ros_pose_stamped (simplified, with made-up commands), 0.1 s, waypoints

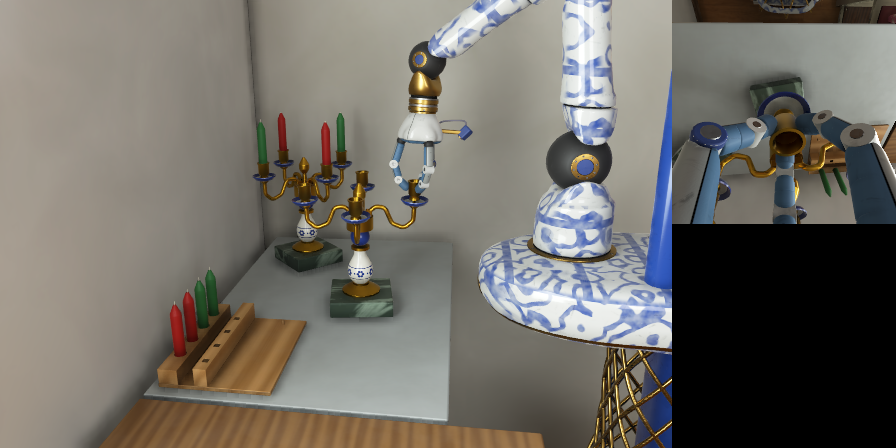R 362 -79 1075, 7 9 -99, 47 87 11, 20, tips 0 -15 145, 16 11 146, -16 11 146. Base. Camera 258 1178 1395, 21 -93 -30, -98 -21 -3
pose: {position: {x: 0.3622, y: -0.0793, z: 1.0745}, orientation: {x: 0.246, y: 0.967, z: 0.052, w: 0.025}}
gripper: {position: 0.0200}
thumb: {thumb_x: 0.0000, thumb_y: -0.0154, thumb_z: 0.1449}
index: {index_x: 0.0157, index_y: 0.0111, index_z: 0.1455}
middle: {middle_x: -0.0162, middle_y: 0.0105, middle_z: 0.1457}
base: {forward: 0.0000, left: 0.0000, turn_left: 0.000}

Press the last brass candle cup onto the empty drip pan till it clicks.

pose: {position: {x: 0.3629, y: -0.0791, z: 1.0614}, orientation: {x: 0.246, y: 0.968, z: 0.052, w: 0.025}}
gripper: {position: 0.0431}
thumb: {thumb_x: 0.0000, thumb_y: 0.0219, thumb_z: 0.1150}
index: {index_x: -0.0291, index_y: -0.0164, index_z: 0.0938}
middle: {middle_x: 0.0297, middle_y: -0.0168, middle_z: 0.0928}
base: {forward: 0.0000, left: -0.0001, turn_left: -0.001}
